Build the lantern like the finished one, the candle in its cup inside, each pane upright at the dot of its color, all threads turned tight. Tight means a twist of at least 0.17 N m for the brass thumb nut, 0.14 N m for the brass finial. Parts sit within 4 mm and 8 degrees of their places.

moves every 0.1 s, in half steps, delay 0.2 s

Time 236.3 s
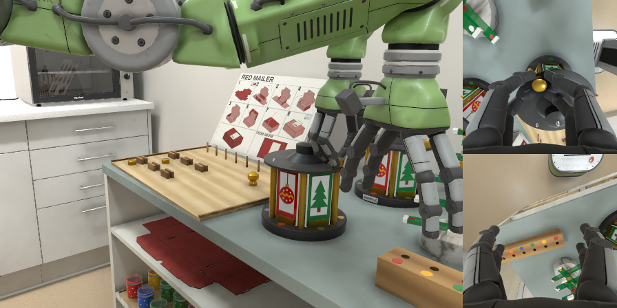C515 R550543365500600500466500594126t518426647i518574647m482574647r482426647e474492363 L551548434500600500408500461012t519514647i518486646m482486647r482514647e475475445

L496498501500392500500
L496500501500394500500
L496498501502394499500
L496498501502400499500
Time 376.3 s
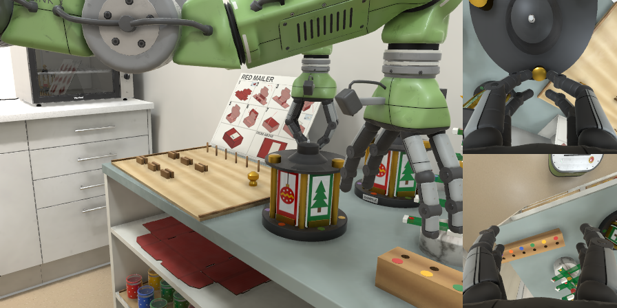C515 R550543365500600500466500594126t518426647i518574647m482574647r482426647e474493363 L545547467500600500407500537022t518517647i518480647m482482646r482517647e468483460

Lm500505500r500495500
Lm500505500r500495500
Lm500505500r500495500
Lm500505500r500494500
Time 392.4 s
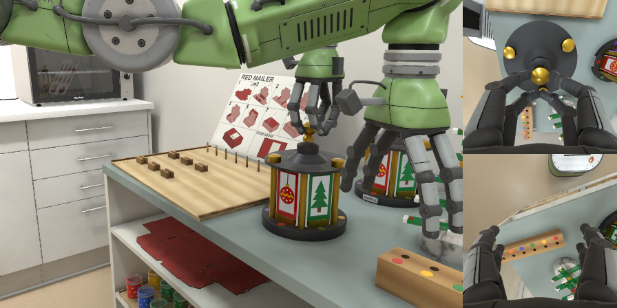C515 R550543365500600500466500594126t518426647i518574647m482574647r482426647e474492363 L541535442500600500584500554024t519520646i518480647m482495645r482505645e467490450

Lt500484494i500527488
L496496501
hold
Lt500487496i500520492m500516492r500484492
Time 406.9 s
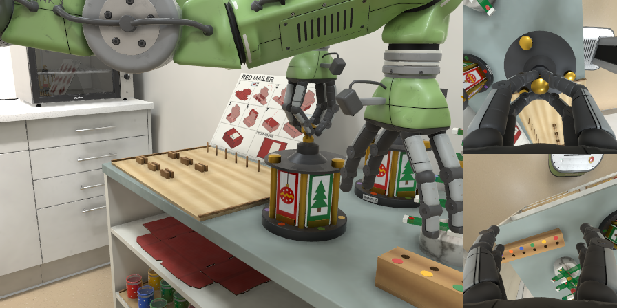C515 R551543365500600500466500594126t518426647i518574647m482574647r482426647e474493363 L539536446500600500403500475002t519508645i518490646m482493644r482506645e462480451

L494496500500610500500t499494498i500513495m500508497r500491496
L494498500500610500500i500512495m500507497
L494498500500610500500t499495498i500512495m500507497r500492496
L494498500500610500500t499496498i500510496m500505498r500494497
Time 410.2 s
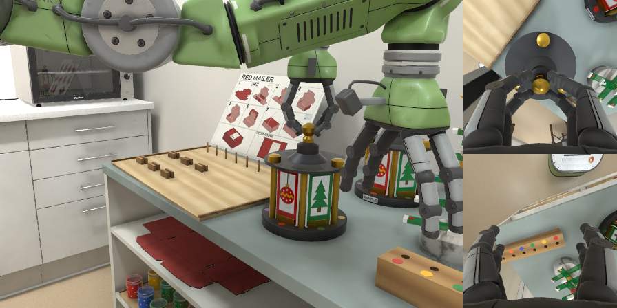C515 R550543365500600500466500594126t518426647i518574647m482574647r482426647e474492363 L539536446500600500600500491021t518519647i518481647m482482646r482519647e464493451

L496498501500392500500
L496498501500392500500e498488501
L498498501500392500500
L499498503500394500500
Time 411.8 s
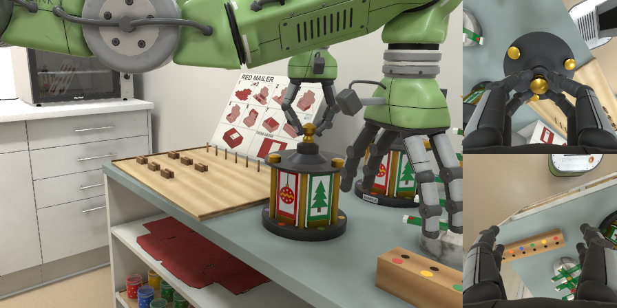C515 R550543365500600500466500594126t518426647i518574647m482574647r482426647e474493363 L539536446500600500400500498020t518518647i518481647m482482646r482518646e462480451

L496498501502392499500
L498498501502392499500
L498498501499392498500
L498498501499392498500
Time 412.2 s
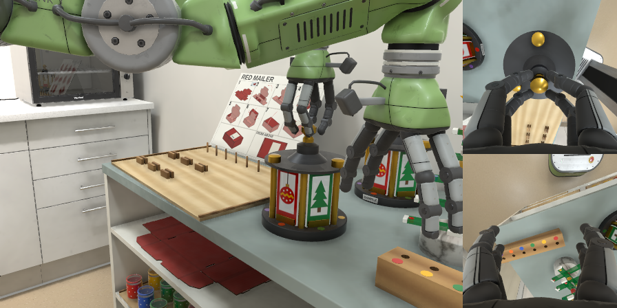C515 R550543365500600500466500594126t518426647i518574647m482574647r482426647e474493363 L539536446500600500433500426020t518518647i518481647m482482646r482518646e462478451

L497500503500416500500
L496498501500460500500
hold
hold
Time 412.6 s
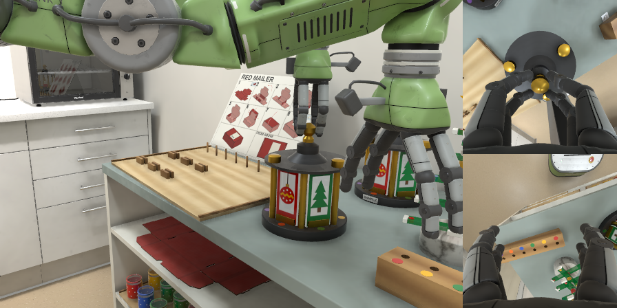C515 R550543365500600500466500594126t518426647i518574647m482574647r482426647e474493363 L539536446500600500501500400020t518518647i518481647m482482646r482518646e461474451

hold
Lt500495500i500505500m500504500r500495500
hold
Lt500495500i500505500m500504500r500495500
Lt500499500i500505500m500504500r500495500
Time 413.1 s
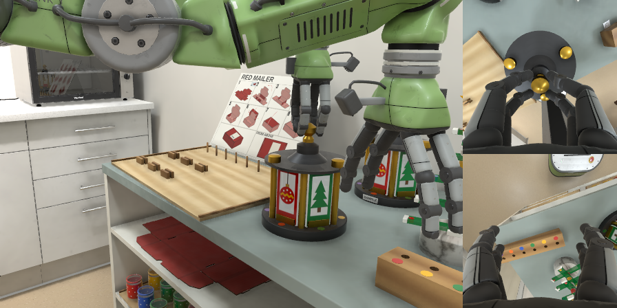C515 R550543365500600500466500594126t518426647i518574647m482574647r482426647e474493363 L539536446500600500505500400020t518518647i518481647m482482646r482518646e461473451

Li500505500m500504500
Lt500494498i500507498m500506498r500494498
Lt500487495i500515493m500514494r500486493
Lt500483492i500521489m500519490r500480489
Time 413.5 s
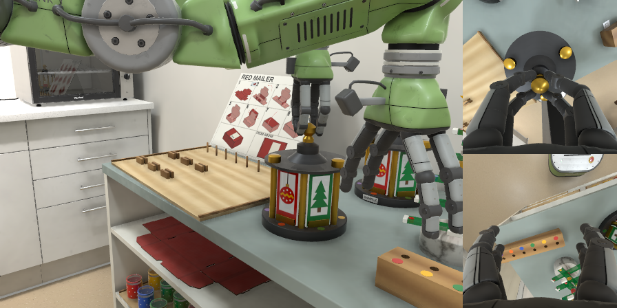C515 R550543365500600500466500594126t518426647i518574647m482574647r482426647e474493363 L539536446500600500505500400011t518514647i518487647m482487646r482511647e461473451

L496498501500524500500t500484492i500521489r500481490
L496498501500568500500t499488495i500518492m500513494r500485493
L496496501500600500500t499490496i500516493m500511495r500487494
L496496501500608500500t499490496m500512495r500486494
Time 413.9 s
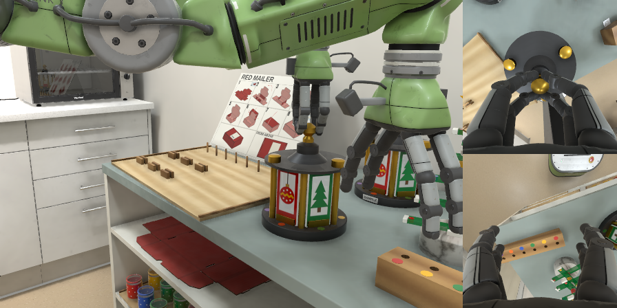C515 R551543365500600500466500594126t518426647i518574647m482574647r482426647e474493363 L539536446500600500498500400002t519508645i518490645m482494644r482506644e461474451

L496498501500610500500t499489495i500517492m500513494r500486493
L496498501498610501500
L496498501498610501500t499490496i500516493m500511495r500487494
L496498501500608500500t499492496i500514494m500509496r500489495
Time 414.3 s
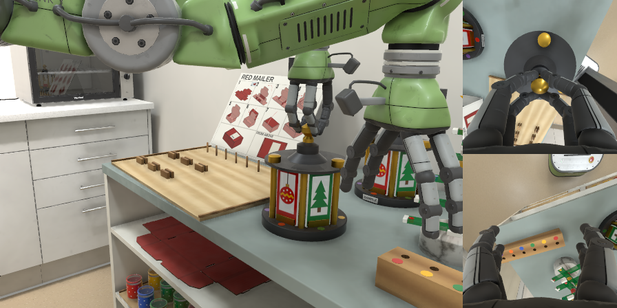C515 R550543365500600500466500594126t518426647i518574647m482574647r482426647e474493363 L539536446500600501429500430002t520508645i518490646m482493644r482506645e461477451

L496498499500608500500t499493497i500512495m500508497r500491496
L496498499500610500500t499494497i500511495m500506497r500493496
L496498501500610500500t499496498i500510496m500505498r500494497
L496498499500610500500i500509497m500504498r500495498
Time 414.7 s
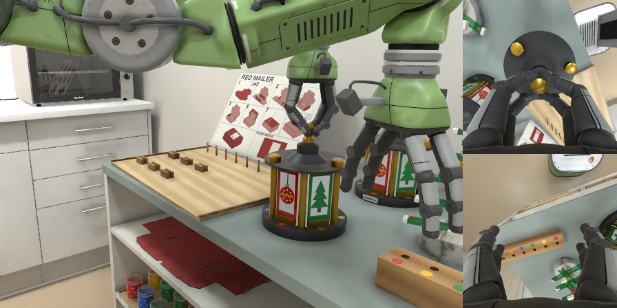C515 R550543365500600500466500594126t518426647i518574647m482574647r482426647e474493363 L539536446500600500400500505002t520508646i518490646m482493644r482506645e462481451

L496498499500610500500t499496498i500508496
L494498500500610500500
L494498500500610500500
L494498502500608500500
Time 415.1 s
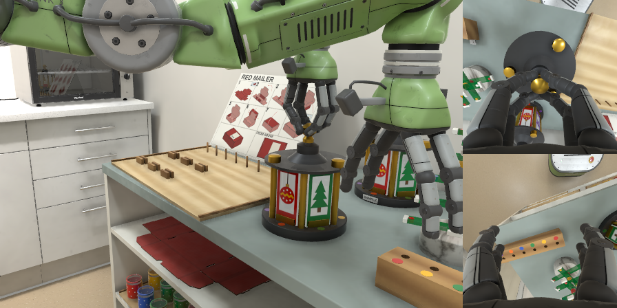C515 R551543365500600500466500594126t518426647i518574647m482574647r482426647e474493363 L539536446500600500436500577003t520508646i518489646m482493644r482507645e462484451

L494498500500610500500t499495498i500511496m500506498r500493497
L494498502500610500500t499494497m500507497r500492496
L494498502501610502500t499493497i500512495r500491496
L494498502500608500500
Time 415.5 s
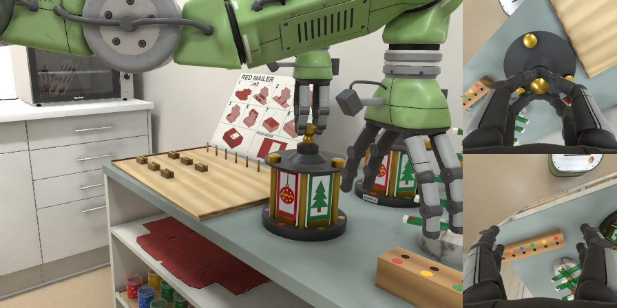C515 R551543365500600500466500594126t518426647i518574647m482574647r482426647e474493363 L539536446500600500502500600003t520508646i518489646m482493644r482507645e463488451

L494498502500610500500
L494496502500608500500t499494498i500510496m500506498r500492497
L495496504500610500500
L495498504500610500500
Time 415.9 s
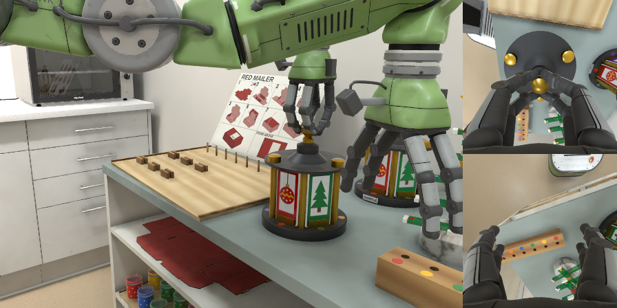C515 R551543365500600500466500594126t518426647i518574647m482574647r482426647e474493363 L539536445500600500581500558002t520508646i518490646m482493644r482507645e464491451

L495498504500608500500t499495498i500508497m500504499r500494498
L495498504500608500500t499496498i500507498m500502499r500496498
L497498503500610500500t499497499i500505499m500500499r500497499
L497498503500610500500t499498499i500504499m500499500r500498499
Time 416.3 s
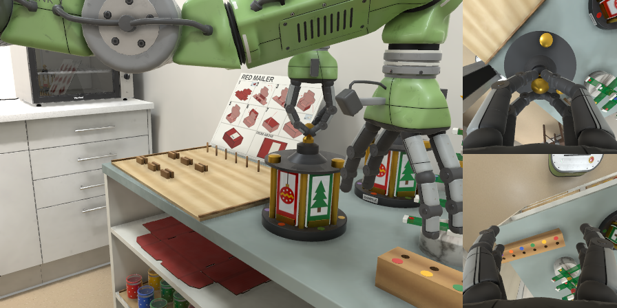C515 R550543365500600500466500594126t518426647i518574647m482574647r482426647e474493363 L539536445500600500598500480003t520508646i518490646m482494645r482508645e465495451

L497498503500584500500t499499500i500503499m500498501r500499500
L497498503500540500500i500502499
hold
Lt499499499m500498500r500499500
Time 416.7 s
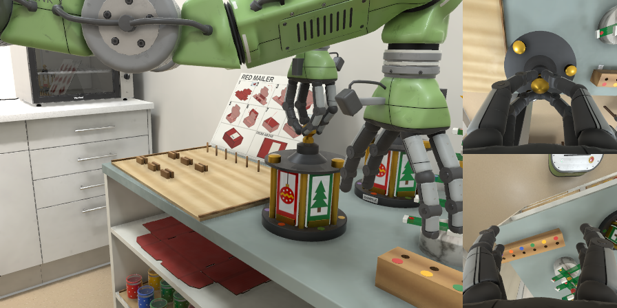C515 R550543365500600500466500594126t518426647i518574647m482574647r482426647e474493363 L539536446500600500557500418004t520509646i518489647m482493645r482508645e466497451

Li500502499r500501500
L496498501499494498500t499500499i500501499m500497500
L496498501499482498500t499503500i500498500m500495501r500504500
L496498501500456500500t499507500i500494500m500492502r500508501
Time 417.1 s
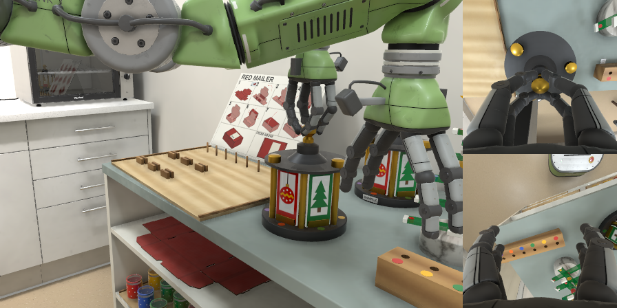C515 R550543365500600500466500594126t518426647i518574647m482574647r482426647e474493363 L539536446500600500554500416005t520510646i518489646m482492645r482509646e466497451

L498498501500420500500t499507500i500493500m500492501r500509501
L498498501500398500500t499507500i500494500r500508501
L496498501500392500500t500503500m500497500e500490500
L496498501500390500500r500501500
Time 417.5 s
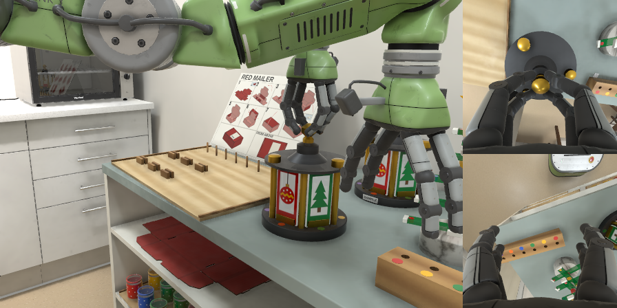C515 R550543365500600500466500594126t518426647i518574647m482574647r482426647e474493363 L539536446500600500573500431012t519514646i518486646m482486646r482513646e465496451

L498498501500390500500
L496498501500392500500
L496500501500392500500
L496498501500390500500
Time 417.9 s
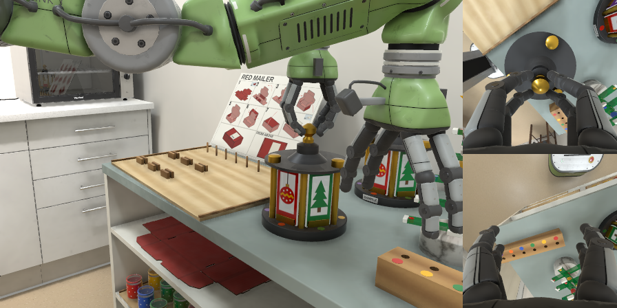C515 R550543365500600500466500594126t518426647i518574647m482574647r482426647e474493363 L539536446500600500599500517021t519519646i518482646m482482646r482518647e464493451

L496498501500390500500
L498498501500390500500
L498498501500390500500
L496498501500390500500e500488500
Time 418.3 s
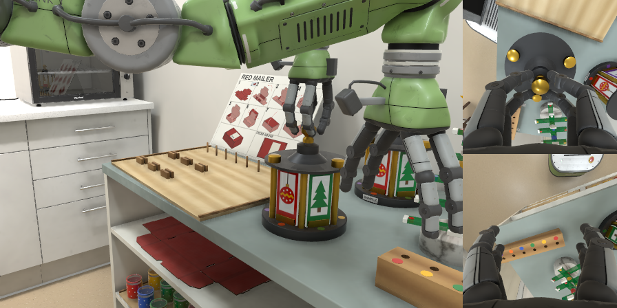C515 R550543365500600500466500594126t518426647i518574647m482574647r482426647e474493363 L539536446500600500555500584021t519519646i518482646m482482646r482518647e463489451

L496500501500390500500
L496500501500392500500
L496498501500392500500
L498498501500390500500
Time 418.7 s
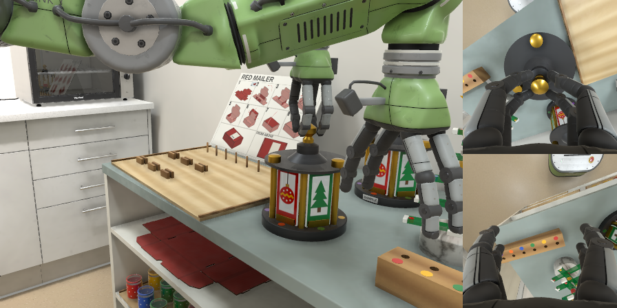C515 R550543365500600500466500594126t518426647i518574647m482574647r482426647e474493363 L539536446500600500485500599021t519519646i518482646m482482646r482518647e462485451

L498498501500390500500
L496498501500390500500
L497498503500390500500
L496498501500390500500
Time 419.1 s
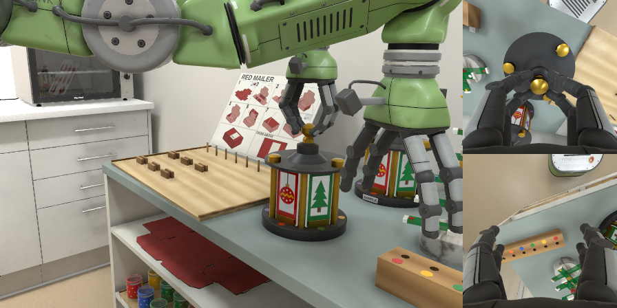C515 R550543365500600500466500594126t518426647i518574647m482574647r482426647e474493363 L539536446500600500412500547021t519519646i518482646m482482646r482518647e462480451

L498498501502390499500
L498498501500416500500
L496498501499460498500
Le504546499
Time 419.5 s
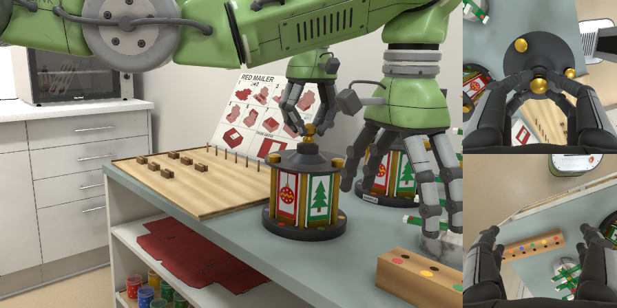C515 R550543365500600500466500594126t518426647i518574647m482574647r482426647e474493363 L539536446499600500406500467021t519519646i518482646m482482646r482518647e462475451

hold
L498498501500500500500
hold
hold
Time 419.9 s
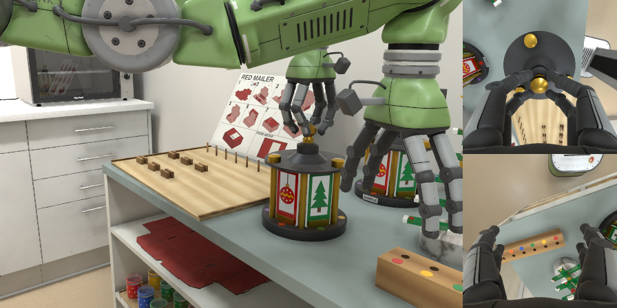C515 R550543365500600500466500594126t518426647i518574647m482574647r482426647e474493363 L539536446500600500413500451021t519519646i518482646m482482646r482518647e461474451

Lt500495500i500504500m500504500r500495500
hold
Li500504500m500504500r500495500
Lt500495500i500504500m500505500r500495500
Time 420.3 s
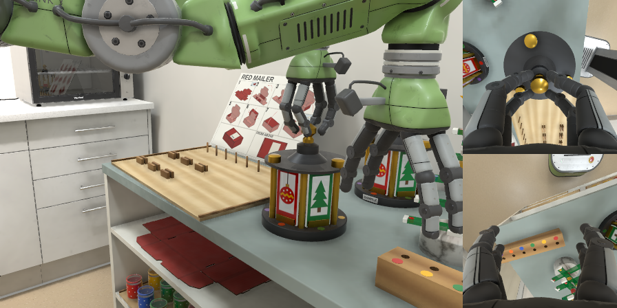C515 R550543365500600500466500594126t518426647i518574647m482574647r482426647e474493363 L539536446500600500413500450017t519516646i518483646m482483646r482516647e461474451

Li500504500r500495500
Lt500495500i500505500m500505500r500495500
Lt500501500i500499500m500505500r500494500
Lt500495498i500507497m500507497r500492497
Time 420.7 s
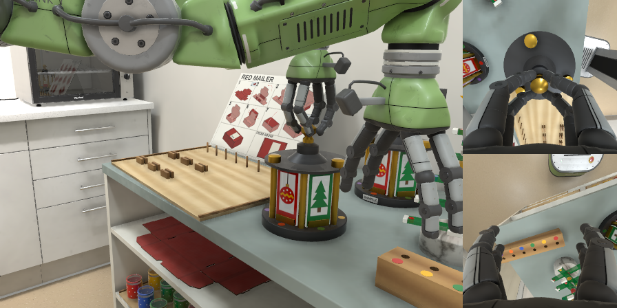C515 R550543365500600500466500594126t518426647i518574647m482574647r482426647e474493363 L539536446500600500413500450009t519511647i518487647m482488647r482511647e461474451

Lt500485492i500522489m500521489r500478488
Lt500480489i500529484m500527484r500473483
L498498501500522500500t499482490m500523486r500477486
L496496501500562500500t499484492i500526486m500523487r500476486
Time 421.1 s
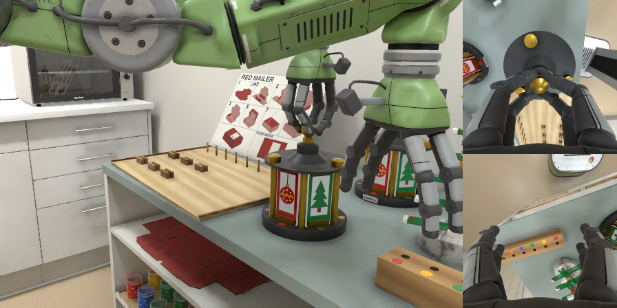C515 R550543365500600500466500594126t518426647i518574647m482574647r482426647e474493363 L539536446500600500413500450004t519509645i518489646m482493645r482506645e461474451

L496496501500590500500t498485492i500527485m500524486r500475485
L496496501500600500500t498484491i500528484m500526484r500473483
L496496501499600498500t498481489i500531481m500529481r500470480
L496496501499600498500t498479487i500534477m500532478r500467476
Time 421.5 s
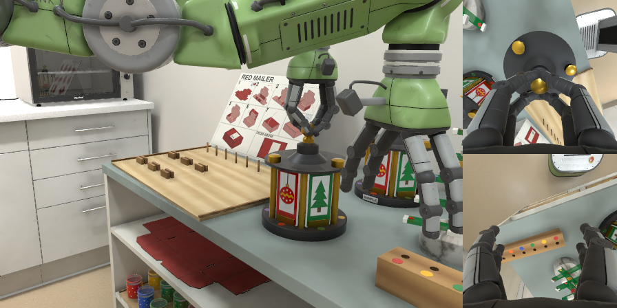C515 R551543365500600500466500594126t518426647i518574647m482574647r482426647e474493363 L539536446500600500400500497000t520505644i518491645m482494644r482505645e462476451

L496496501500600500500
L496496501500600500500
L496496499500600500500i500534478r500467477
L496496499500600500500
